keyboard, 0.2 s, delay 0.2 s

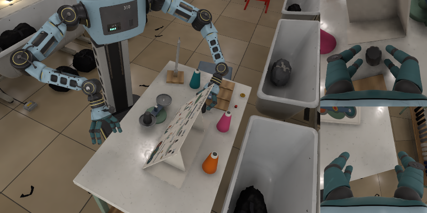R -206 811 550, 27 77 -58, -56 -36 -74, 106, tips 18 -61 131, 19 61 131, -19 61 131, -19 -61 131. L 269 903 826, -42 70 -57, -81 0 59, 52, tips 19 34 131, 19 -35 131, -19 -35 131, -19 34 131. Base. Camera 942, 2 74 67, 100 -3 0

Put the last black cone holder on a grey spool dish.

L> x15 thumb 0 -3 0 index 0 3 0 middle 0 3 0 ring 0 -3 0
